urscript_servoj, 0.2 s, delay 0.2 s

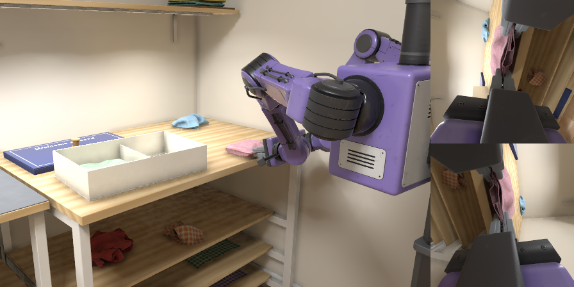R joints 117 9 6 105 -47 70 -108, 622 -163 29, 88 38 -28, 29 4 96, 9. L joints 102 -12 39 86 -134 -81 75, 608 -69 30, 96 -10 -28, -28 -4 -96, 8. Torso joints 688. Base. Camera -427 904 455, 77 -58 -27, -60 -80 1
servoj([2.0353, 0.1553, 0.1111, 1.8376, -0.8257, 1.2141, -1.8887]) # right
rq_move(231) # right
servoj([1.7780, -0.2098, 0.6833, 1.4997, -2.3415, -1.4066, 1.3168]) # left
rq_move(234) # left
set_torso([0.688])
set_base([0.000, 0.000, 0.0000])

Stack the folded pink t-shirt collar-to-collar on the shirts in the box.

servoj([2.1990, 0.1532, 0.1130, 1.8995, -0.7486, 1.0051, -1.7709]) # right
rq_move(240) # right
servoj([1.9091, -0.1548, 0.7426, 1.5666, -2.2580, -1.2738, 1.1945]) # left
rq_move(240) # left
set_base([0.000, 0.000, -0.0001])
